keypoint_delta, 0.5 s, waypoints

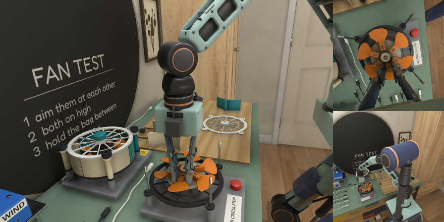R 17 339 445, 0 100 -1, 94 0 -33, 21. Base. Camera 442, -2 36 93, 100 6 0

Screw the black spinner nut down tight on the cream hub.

R501473502478501507523500492
